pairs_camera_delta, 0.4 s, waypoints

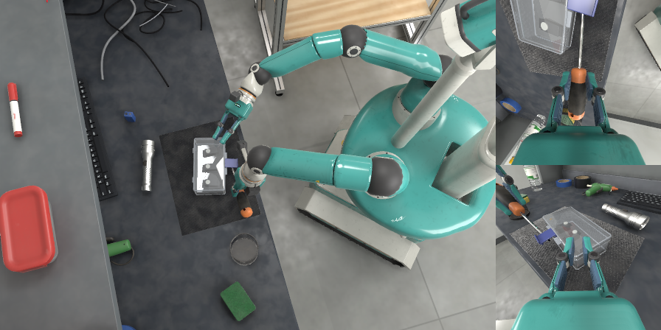R -85 -86 1444, -53 85 -1, -84 -52 17, 14. L -20 74 1360, -23 37 90, 95 -13 29, 26. Camera 1422, -1 -30 -95

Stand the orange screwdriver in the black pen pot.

R: position x=+0 y=+3 z=+8 rotation rx=+0.7 ry=+0.7 rz=-0.2 | L: position x=+0 y=+4 z=+0 rotation rx=+0.1 ry=+0.0 rz=+0.0 grip=-26
